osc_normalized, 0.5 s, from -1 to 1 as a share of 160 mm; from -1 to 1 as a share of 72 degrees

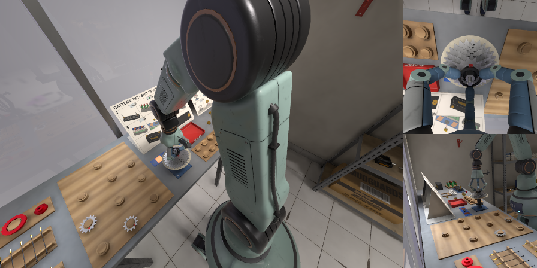R 350 -60 137, 0 0 -100, 47 88 0, 37, tips 0 -27 133, 24 14 133, -22 13 133. Base. Camera 22 149 673, 42 -52 -74, -77 -63 0

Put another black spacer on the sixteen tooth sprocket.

[0.000, 0.000, -0.023, 0.000, 0.000, 0.000, 0.68, 0.000, 0.000, 0.000, 0.000, 0.000, 0.000, 0.000, 0.000, 0.000, 0.000, 0.000, 0.000]
